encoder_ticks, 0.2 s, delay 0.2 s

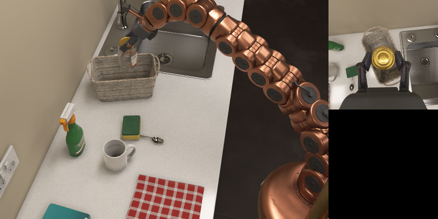R joints -1 20 -9 2 24 25 160, 801 312 251, 47 42 -78, 66 -75 -1, 60. Torso joints 589. Camera -269 870 1263, 54 -37 -76, -55 -84 2
2032,2272,1943,2072,2318,2330,3870,60,589

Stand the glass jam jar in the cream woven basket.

1997,2285,1964,2056,2285,2337,3878,51,588
